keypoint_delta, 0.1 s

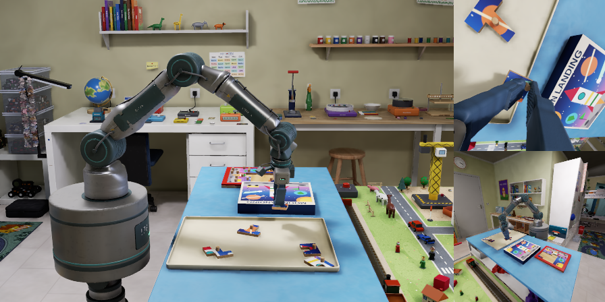R 170 592 1690, -2 96 27, -2 -27 96, 10. Base. Camera 1475, 0 24 97, 100 1 0

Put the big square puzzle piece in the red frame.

R494501566498498506497500497
